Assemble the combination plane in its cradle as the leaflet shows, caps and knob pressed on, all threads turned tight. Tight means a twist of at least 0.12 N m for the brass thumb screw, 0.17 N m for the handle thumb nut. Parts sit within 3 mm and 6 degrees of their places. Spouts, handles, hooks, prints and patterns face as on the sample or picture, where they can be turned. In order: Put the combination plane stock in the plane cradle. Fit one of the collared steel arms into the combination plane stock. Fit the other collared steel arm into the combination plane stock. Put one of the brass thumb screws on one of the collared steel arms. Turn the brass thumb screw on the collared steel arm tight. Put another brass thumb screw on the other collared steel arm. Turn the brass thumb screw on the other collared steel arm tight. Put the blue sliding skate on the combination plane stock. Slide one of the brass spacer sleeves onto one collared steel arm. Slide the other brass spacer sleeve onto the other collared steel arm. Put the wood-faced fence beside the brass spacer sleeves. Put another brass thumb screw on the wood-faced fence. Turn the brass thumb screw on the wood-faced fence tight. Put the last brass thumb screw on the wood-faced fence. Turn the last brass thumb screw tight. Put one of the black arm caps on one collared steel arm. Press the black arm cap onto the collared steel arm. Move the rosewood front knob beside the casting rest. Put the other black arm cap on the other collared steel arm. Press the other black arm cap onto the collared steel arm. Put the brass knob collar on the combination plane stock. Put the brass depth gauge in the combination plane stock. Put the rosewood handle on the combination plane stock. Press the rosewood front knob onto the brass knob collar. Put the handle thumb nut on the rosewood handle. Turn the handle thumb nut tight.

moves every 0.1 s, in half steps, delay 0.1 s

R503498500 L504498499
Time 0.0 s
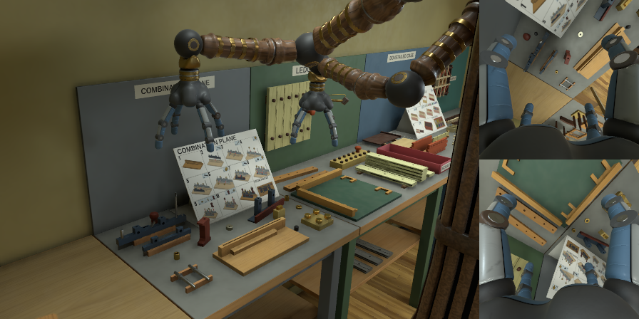C519 R575613660500600500419500441195t500390679i609500679m500609679r391500679e624551568 L464591571500600500581500559196t500610679i610500679m500390679r390500679e560527614

B499502500
B498507500
B495515500
R500498494 L499498496 B493523500
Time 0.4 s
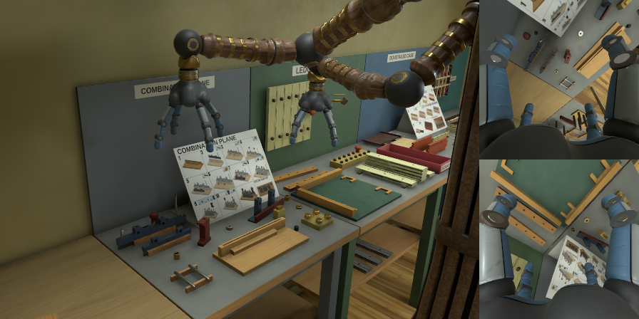C519 R574614659500600500419500441195t500390679i609500679m500609679r391500679e624551567 L463590570500600500581500559196t500610679i610500679m500390679r390500679e559527613

B490530500
B488536500
B486541499
B485545499
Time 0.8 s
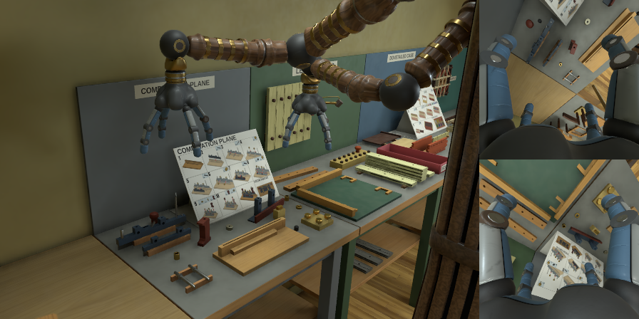C519 R565613646500600500419500441195t500390679i609500679m500609679r391500679e616551556 L454591558500600500581500559196t500610679i610500679m500390679r390500679e551527602

B484548500
B484551500
B483553499
B483554499
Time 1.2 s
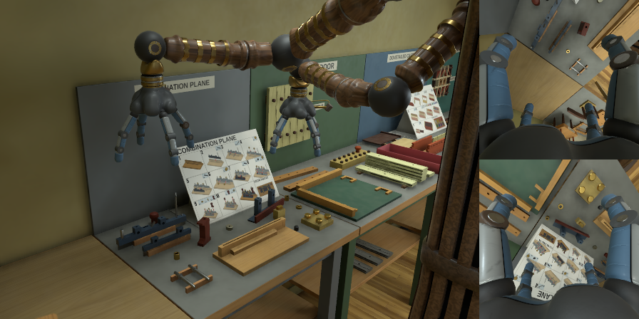C519 R552613627500600500419500441195t500390679i609500679m500609679r391500679e603551538 L441591539500600500581500559196t500610679i610500679m500390679r390500679e538527584

B482554500
B483552500
B484549500
B485546500
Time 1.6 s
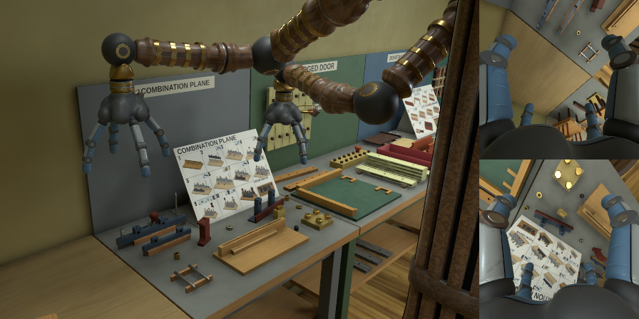C519 R537613607500600500419500441195t500390679i609500679m500609679r391500679e588551517 L426591519500600500581500559196t500610679i610500679m500390679r390500679e523527564

B486542500
B488536499
B490530499
B492524500
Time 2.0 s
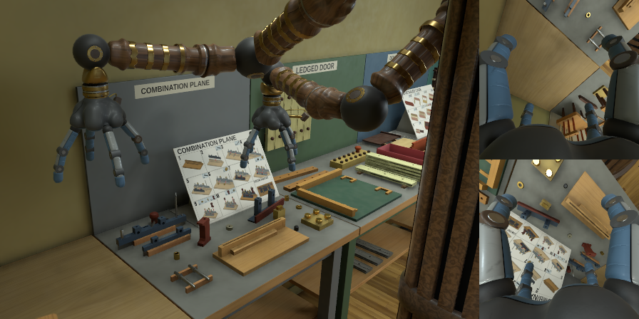C519 R526613592500600500419500441195t500390679i609500679m500609679r391500679e577551502 L415591504500600500581500559196t500610679i610500679m500390679r390500679e512526548

B495517500
B497510500
hold
hold
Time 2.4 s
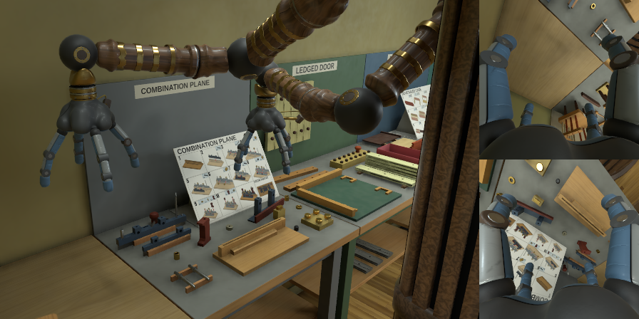C519 R522613587500600500419500441195t500390679i609500679m500609679r391500679e572551495 L411591499500600500581500559196t500610679i610500679m500390679r390500679e507526541

hold
hold
hold
hold
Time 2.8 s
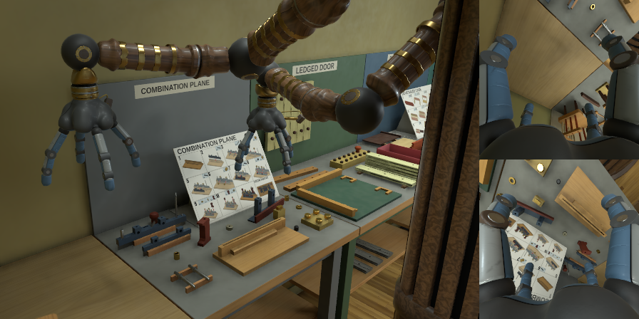C519 R523614587500600500419500441195t500390679i609500679m500609679r391500679e572551495 L412590500500600500581500559196t500610679i610500679m500390679r390500679e507526541

hold
hold
hold
R509500511498494501500t500502500i499500500m500499500r501500500
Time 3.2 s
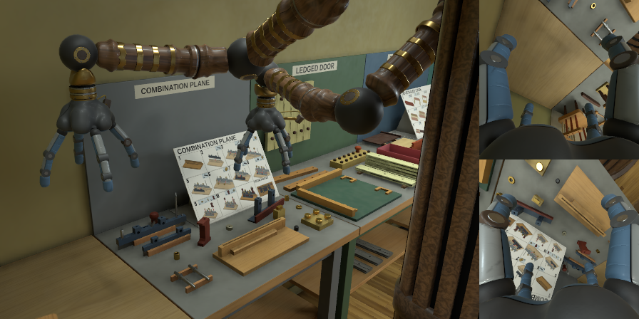C519 R522613587500600500419500441195t500390679i609500679m500609679r391500679e572551495 L411591499500600500581500559196t500610679i610500679m500390679r390500679e507527541

R517502523497488500500t500507500i493500500m500493500r507500500
R525504539496478501500t500512500i488500500m500488500r512500500
R533506554494470502500t500511500i489500500m500489500r511500500
R538508563494466502500t500508500i489500500m500489500r511500500e495510565
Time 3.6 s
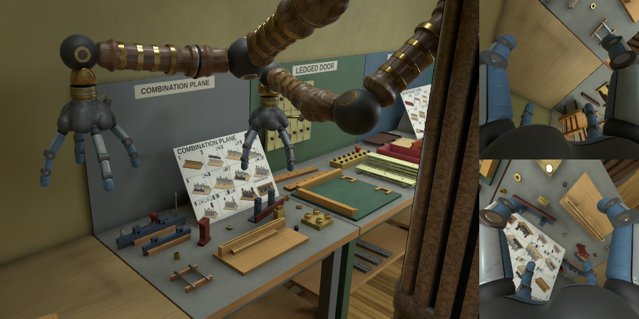C519 R526614593500600497427498431180t500400679i600500679m500600679r400500679e572552500 L411591499500600500581500559196t500610679i610500679m500390679r390500679e507526541

R539508564494464502500t500505500i489500500m500489500r511500500e495508568
R540508563493464504500t500504500i489500500m500489500r511500500e498510572
R540508563493464504500t500506500i489500500m500489500r511500500e501508572
R540508563493464504500t500507500i489500500m500489500r511500500e501506572
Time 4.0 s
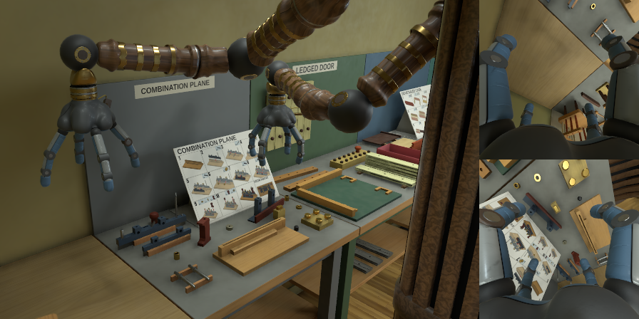C519 R534616607500600492450493414159t500408679i587500679m500587679r413500679e572555514 L411591499500600500581500559196t500610679i610500679m500390679r390500679e507527541

R539508564494466505500t500508500i489500500m500489500r511500500e504504573
R539508564494466505500t500509500i489500500m500489500r511500500e505502574
R538506563495466507500t500509500i489500500m500489500r511500500e505498574
R538508563495466507500t500509500i488500500m500488500r512500500e507496573
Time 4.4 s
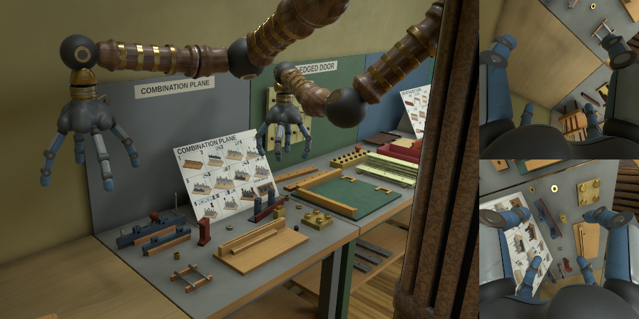C519 R542619622500599486475486404135t500418679i573500679m500573679r427500679e573556530 L411591499500600500581500559196t500610679i610500679m500390679r390500679e507527541

R539508561495466507500t500509500i488500500m500488500r512500500e509494576
R538506560495466507500t500509500i488500500m500488500r512500500e510492573
R534504558495468507500t500510500i488500500m500488500r512500500e528502576
R530504551496474508500t500512500i487500500m500487500r513500500e555522577
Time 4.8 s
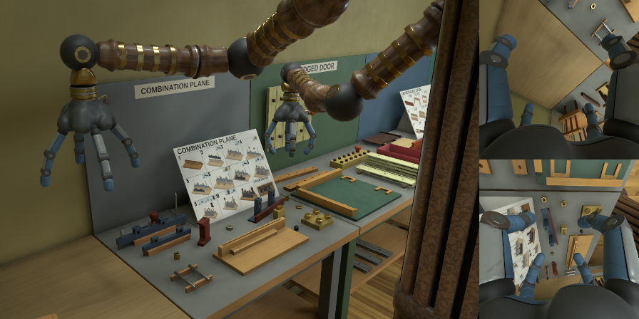C519 R549620635500598481503481402110t500430679i559500679m500559679r441500679e575556545 L411591499500600500581500559196t500610679i610500679m500390679r390500679e507527541

R528506542498478507500t500512500i487500500m500487500r513500500e571532571
R524504535497480505500t500513500i487500500m500487500r513500500e571528568
R523504530497482505500t500513499i487500499m500487499r513500499e570520567
R520506530498484507500t500513499i487500499m500487499r513500499e566512565
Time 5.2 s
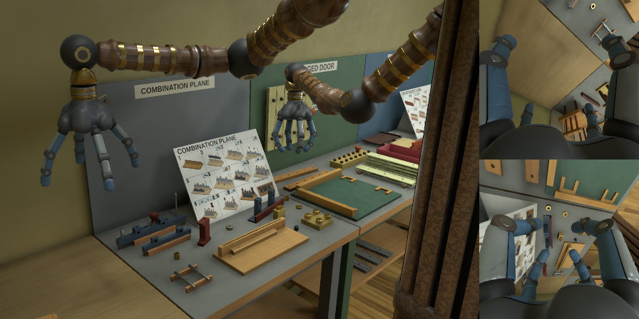C519 R554621645501598478521478405079t500446679i544500679m500544679r456500679e589561560 L411591499500600500581500559196t500610679i610500679m500390679r390500679e507527541

R520504530498484507500t500513500i487500500m500487500r513500500e563504565
R520502530497484505500t500512500i489500500m500489500r511500500e560498564
R519504528495484507500t500512500i495500500m500495500r505500500e559494566
R519504528496486508500t500512500i496500500m500496500r504500500e557490564
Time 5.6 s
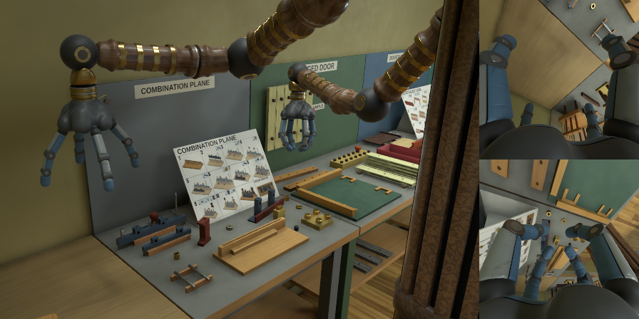C519 R558623652501597475534477409048t500462679i529500679m500529679r471500679e603564573 L411591499500600500581500559196t500610679i610500679m500390679r390500679e507526541

R517502530498486507500t500503498i493500497m500493497r507500497e556484563
R516500528498486507500t500514492i475500487m500475487r525500487e556476566
R518500527498486507500t500504500i500500501m500500501r500500501e554472567
R514500525498486507500t500508498i492500496m500492496r508500496e549466564
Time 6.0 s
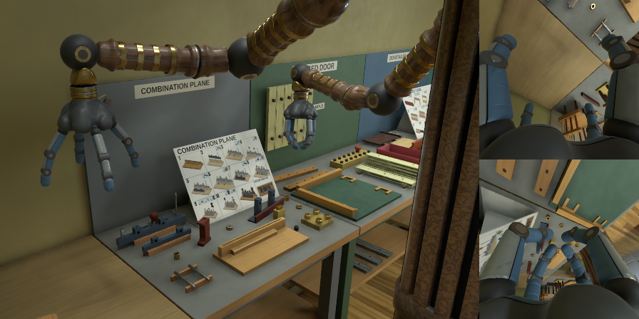C519 R562624658501596473546476414020t500475674i515500673m500515673r485500673e616561586 L411590499500600500581500559196t500610679i610500679m500390679r390500679e507526541

R514502522497488505500t500514493i483500489m500483489r517500489e542464559
R513502512498494504500t500497502i508500503m500508503r492500503e525474539
Rt500492505m500515507e506488516
Rr484501508
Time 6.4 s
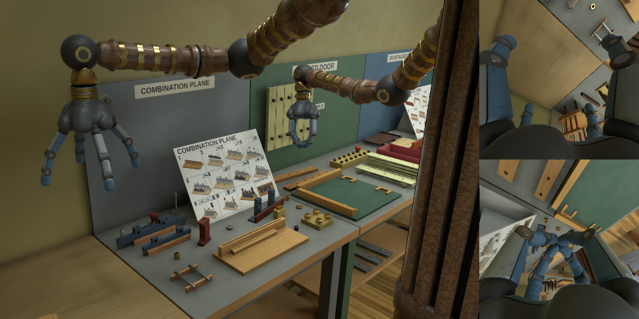C519 R565625662500596472553476419016t500480675i515499673m500515674r485499673e626556597 L412590499500600500581500559196t500610679i610500679m500390679r390500679e507526541

hold
Ri503500501
hold
R500496497
hold
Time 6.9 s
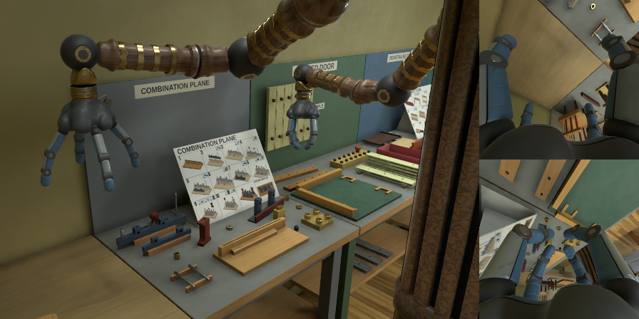C519 R565625662500596472553476418034t500473678i526500678m500527678r474500679e626556596 L412591499500600500581500559196t500610679i610500679m500390679r390500679e507526541

hold
hold
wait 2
L500498503
L498498507500502503500
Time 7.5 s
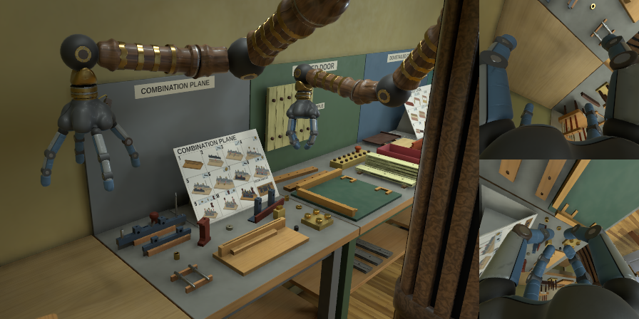C519 R564624662500596472553476418034t500473678i527500678m500527678r474500679e626556596 L412591499500600500581500559196t500610679i610500679m500390679r390500679e507526541

L498498510501504504500e507514496
L498498513501504504500e508518494
L497500515501506504500e509516495
L497498521501506504500e512516495
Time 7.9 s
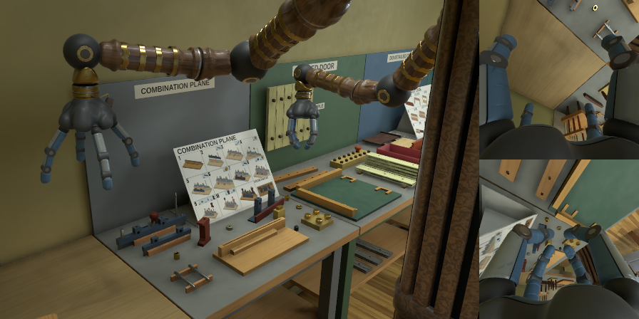C519 R564624662500596472553476418034t500473678i527500678m500527678r474500679e626556596 L410590502498600500583502556196t500610679i610500679m500390679r390500679e508529540

L498498525502506506500e513520494
L496498529502508506500e516522494
L496498532502510506500e516524491
L497498537504512507500e518526490
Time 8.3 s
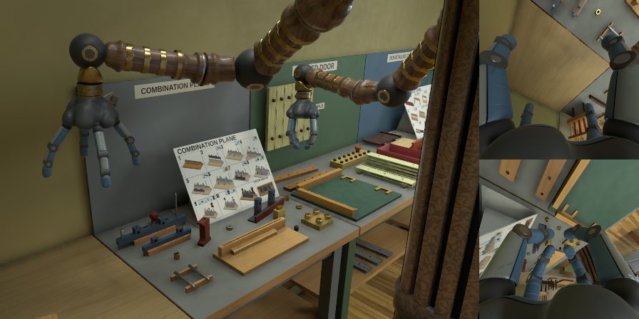C519 R564624662500596472553476418034t500473678i527500678m500527678r474500679e626557596 L409590509494600501586505552196t500610679i610500679m500390679r390500679e512533539

L498498541504512507500e522528489
L499498545505512509500e521530487
L500498547505514509500e521532485
L502498548504516507500e519534482
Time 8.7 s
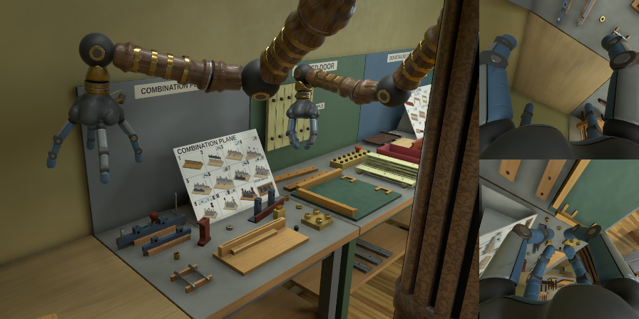C519 R564624662500596472553476418034t500473678i527500678m500527678r474500679e626556596 L408590518489599504589508545196t500610679i610500679m500390679r390500679e516539537

L504496551505516509500e519534479
L504498551505516509500e516536476
L506498550505516509500e511536472
L506498547504516507500e507536468
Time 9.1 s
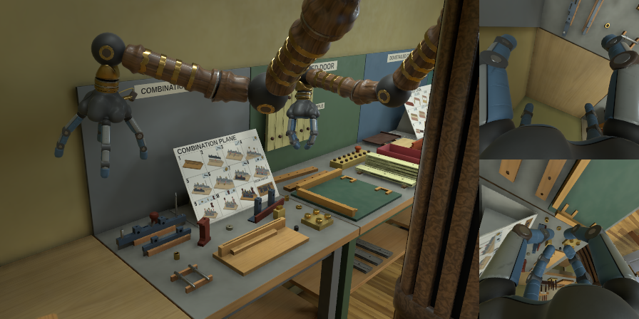C519 R564624662500596472553476418034t500473678i527500678m500527678r474500679e626557596 L409590531482598508594514532196t500610679i610500679m500390679r390500679e521547532

L505496543504516507500e500536463
L504498536505516506500e496536459
L503500529505516506500e491536455
L505504522504514505500e488536452
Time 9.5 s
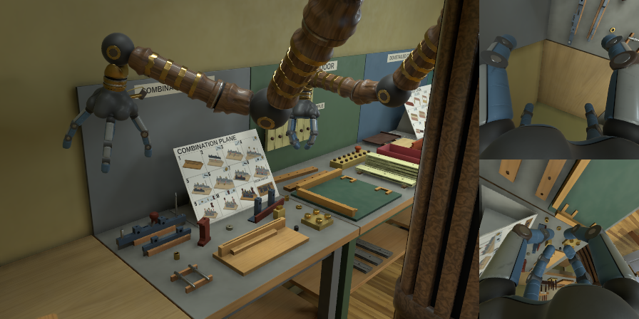C519 R564624662499596472553476418034t500473678i527500678m500527678r474500679e626556596 L409589540479597512596518522196t500610679i610500679m500390679r390500679e522556524

L510508518503512503500e486534449
L514514514501512502500e486532449
L523522515502514499500e487530448
L531530515500516497500e490530445
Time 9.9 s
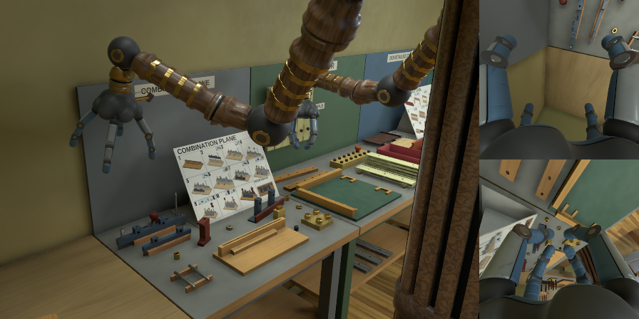C519 R564624662499596472553476418034t500473678i527500678m500527678r474500679e626557596 L412592546478596515597520511196t500610679i610500679m500390679r390500679e520564512

L539536514500516494500e493528446
L545538516499514493500e494526450
L548536519501512492500e495522454
L548530522502508490500e493516461
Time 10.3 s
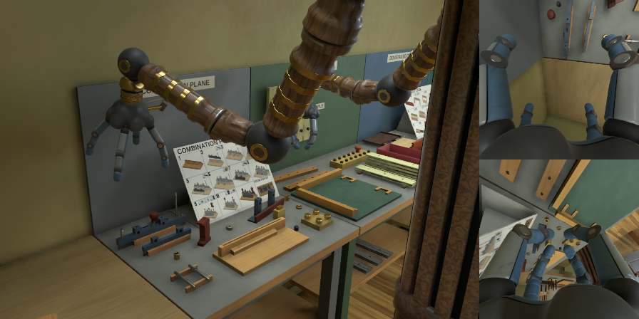C519 R564624662500596472553476418034t500473678i527500678m500527678r474500679e626556596 L420599550483597516599517501196t500610679i610500679m500390679r390500679e520571500

L540520526504504492500e491510468
L533506532506502495500e485504476
L524494537507498496500e479500484
L514482541509496498500e472494489
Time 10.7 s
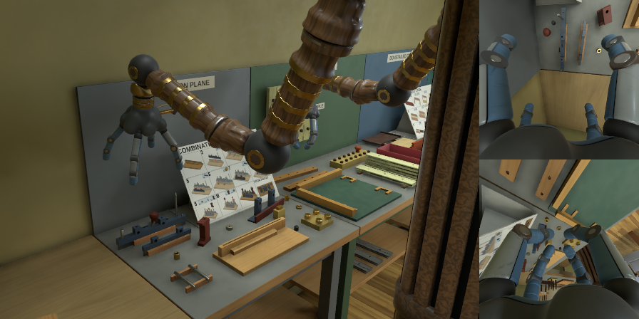C519 R564624662500596472553476418034t500473678i527500678m500527678r474500679e626556596 L430604557489598518599511498196t500610679i610500679m500390679r390500679e519575492

L507474542510492499500e468490493
L502470540510490499500e465490493
L503472537509490498500e464488494
L503476534509492498500e464488491
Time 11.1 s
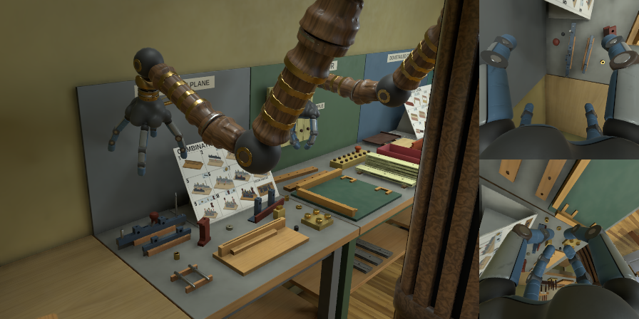C519 R564624662500596472553476418034t500473678i527500678m500527678r474500679e626556596 L431599567488597523599511505196t500610679i610500679m500390679r390500679e513574489

L507480530509492498500e467490489
L509484526507490496500e466490487
L511486522505490496500e466488484
L511492517505490496500e467488483
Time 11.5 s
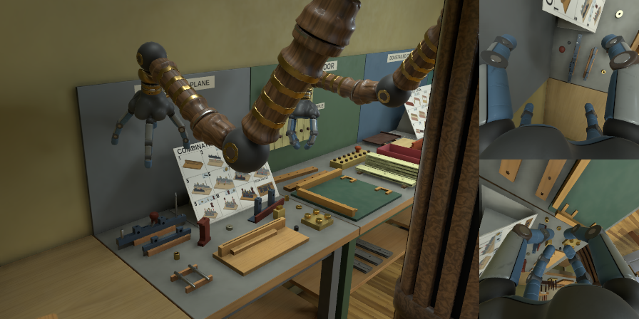C519 R564624662500596472553476418034t500473678i527500678m500527678r474500679e626557596 L433595574488596527599508513196t500610679i610500679m500390679r390500679e506572486

L510496512503490495500e469488482
L509500508502488496500e466488482
L510502502500488494500e468488480
L510506499500488494500e468488480
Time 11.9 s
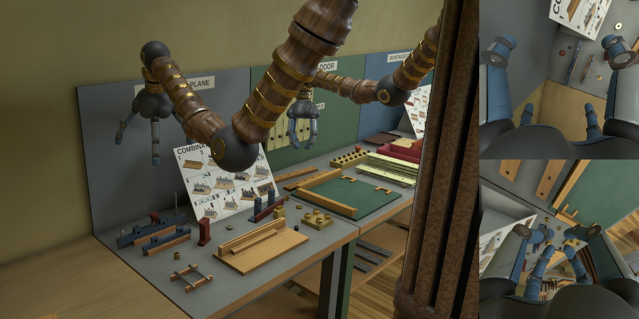C519 R564624662500596472553476418034t500473678i527500678m500527678r474500679e626556596 L435595577489596527597505522196t500610679i610500679m500390679r390500679e500570481

L507508496499488496500e468486478
L508512491498488494500e468486478
L507516486498486494500e469486476
L506520482496486495500e471488475
